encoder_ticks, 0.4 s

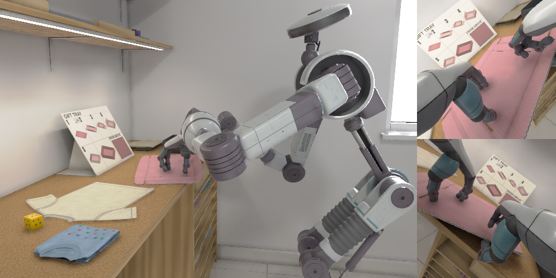R joints 38 21 -10 130 15 -80 13, 660 -174 23, 25 5 -97, 95 18 25, 23, tips 25 29 132, 25 89 135, 8 55 93. L joints 89 37 -72 116 36 -76 56, 696 -2 26, 2 -1 -100, -95 32 -2, 70, tips 22 -12 153, 30 -102 155, 6 -103 154. Torso joints 391. Base. Camera 310 1510 428, 16 -97 -17, -99 -16 0
2478,2287,1931,3523,2224,1142,2200,23,25,29,132,25,89,135,8,55,93,3066,2465,1226,3363,2456,1183,2688,70,22,-12,153,30,-102,155,6,-103,154,391,0,0,2048

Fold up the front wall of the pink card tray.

2455,2290,1933,3534,2218,1149,2203,19,25,32,132,25,89,135,8,55,93,3066,2461,1221,3356,2466,1180,2681,65,23,-13,154,30,-96,155,6,-103,154,391,0,0,2048
